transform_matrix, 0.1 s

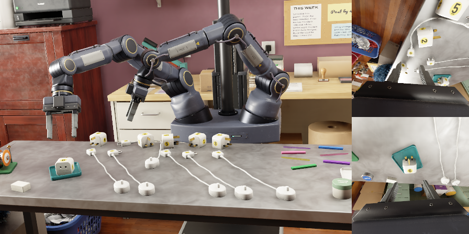R 711 -424 129, 49 12 -86, -23 97 0, 66. L 432 -298 111, 17 -39 -90, 92 39 0, 48. Camera 1940 283 526, -93 -25 -26, -24 97 -7
right matrix: -0.840 -0.233 0.491 0.711 -0.202 0.973 0.115 -0.424 -0.504 -0.002 -0.864 0.129; gripper: 0.066
left matrix: -0.354 0.920 0.167 0.432 0.832 0.391 -0.393 -0.298 -0.427 0.000 -0.904 0.111; gripper: 0.048

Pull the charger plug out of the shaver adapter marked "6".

right matrix: -0.841 -0.234 0.488 0.706 -0.204 0.972 0.116 -0.425 -0.501 -0.002 -0.865 0.141
left matrix: -0.354 0.920 0.166 0.430 0.834 0.391 -0.389 -0.294 -0.423 0.001 -0.906 0.125
